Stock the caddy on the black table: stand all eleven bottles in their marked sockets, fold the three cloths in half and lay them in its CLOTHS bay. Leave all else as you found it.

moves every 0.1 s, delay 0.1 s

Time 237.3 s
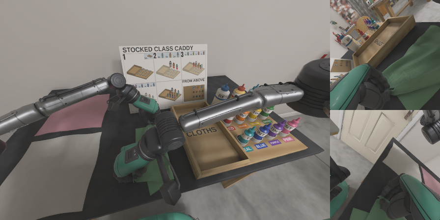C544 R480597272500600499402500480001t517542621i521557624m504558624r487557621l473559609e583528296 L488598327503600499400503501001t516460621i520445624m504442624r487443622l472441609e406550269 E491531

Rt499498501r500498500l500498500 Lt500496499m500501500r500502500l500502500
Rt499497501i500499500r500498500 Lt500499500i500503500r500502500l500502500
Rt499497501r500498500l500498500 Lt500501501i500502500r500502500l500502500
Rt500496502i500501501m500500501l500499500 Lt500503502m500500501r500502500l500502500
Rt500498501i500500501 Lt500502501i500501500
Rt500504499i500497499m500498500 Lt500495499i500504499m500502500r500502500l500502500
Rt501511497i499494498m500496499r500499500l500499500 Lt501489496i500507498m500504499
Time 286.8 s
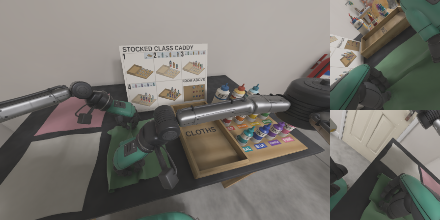C544 R478596276499600500403499476007t515538623i521559625m504560625r488556622l472558609e584538296 L467597319501600500404501472007t515464624i521442625m504442625r488446622l472444610e388543253 E491531

R500493500499500500500t500484500i500514500m500513500r500516500l500512500 L499493500t500515500i500486500m500488500r500483500l501483499
R500495500r500512500l501510499 L500495500m500491500r500488500l501489499
Rt500496500 Ll501495499
L500499499t500501500l500498500
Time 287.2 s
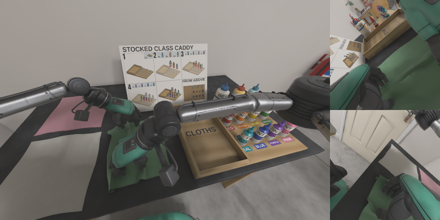C544 R478593276499600499403499476041t515519624i521575625m504575625r488574622l472575610e585537296 L466594320501600500404501472040t515481624i521425626m504427625r488426622l472424609e388543252 E491531

hold
L500500500500499500500
L500500500
hold
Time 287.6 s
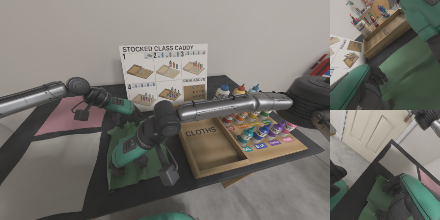C544 R478593276499600499403499476043t515518624i521576625m504576625r488577622l472578609e585537296 L466594320501600500404501471043t515482624i521424626m504424626r488424622l472422609e387543252 E491531

hold
R501503500 L499503500
R502506500500501500500 L499507499500501500500
R502507500 L499508499
R501507500 L500506500
